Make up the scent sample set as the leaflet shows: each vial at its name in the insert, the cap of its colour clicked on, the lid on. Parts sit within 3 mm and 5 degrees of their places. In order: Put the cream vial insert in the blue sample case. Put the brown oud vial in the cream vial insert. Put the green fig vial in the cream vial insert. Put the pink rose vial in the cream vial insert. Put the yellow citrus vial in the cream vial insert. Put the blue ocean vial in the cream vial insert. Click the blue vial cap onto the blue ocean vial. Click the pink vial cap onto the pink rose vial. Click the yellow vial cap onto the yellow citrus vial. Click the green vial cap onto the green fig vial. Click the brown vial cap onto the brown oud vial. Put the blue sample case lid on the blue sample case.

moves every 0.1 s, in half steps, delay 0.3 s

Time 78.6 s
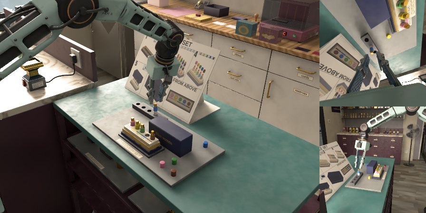C530 R499635502485594530411500455028e455533423

R500510500
R500522500501500502500
R500530500
R502530499
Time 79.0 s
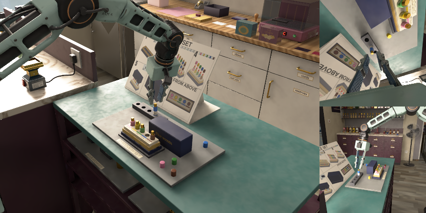C530 R499636503485594531410500455028e455533423

R500526500
R500520500
R500512500
hold
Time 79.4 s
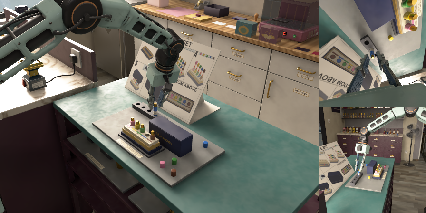C530 R499642502484594531411499455028e457537423

hold
hold
R500500500500500500480
hold
hold
